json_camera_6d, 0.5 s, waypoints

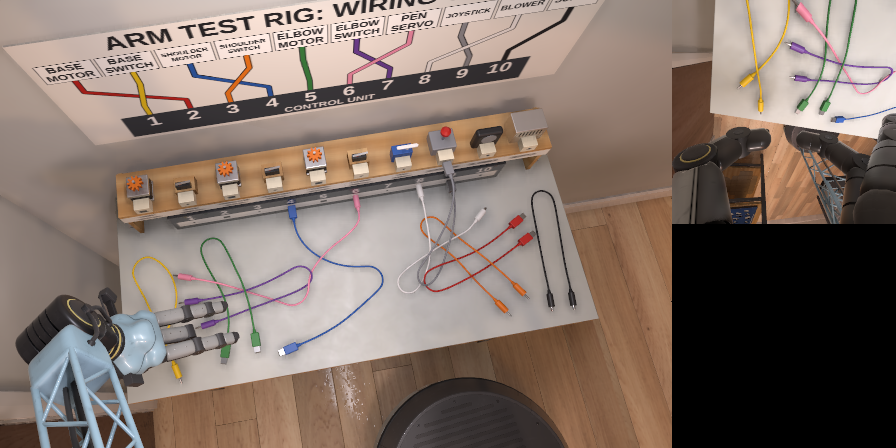R -301 233 991, 23 30 92, 89 -45 -7, 30, tips 0 -28 157, 30 124 158, 0 25 160, -30 124 157. Base. Camera 1157, 0 -30 -96
{"arm": {"position": [-0.301, 0.233, 0.991], "rotation": [-0.398, -0.837, 0.376, 0.887, -0.455, -0.073], "gripper": 0.030, "thumb": [0.000, -0.028, 0.157], "index": [0.030, 0.124, 0.158], "middle": [0.000, 0.025, 0.160], "ring": [-0.030, 0.124, 0.157]}, "base": [0.000, 0.000, 0.000]}

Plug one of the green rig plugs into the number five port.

{"arm": {"position": [-0.181, 0.177, 1.018], "rotation": [-0.443, -0.773, 0.454, 0.887, -0.450, 0.100], "gripper": 0.030, "thumb": [0.000, -0.028, 0.158], "index": [0.030, 0.125, 0.157], "middle": [0.000, 0.025, 0.160], "ring": [-0.030, 0.125, 0.157]}, "base": [0.000, 0.000, 0.000]}
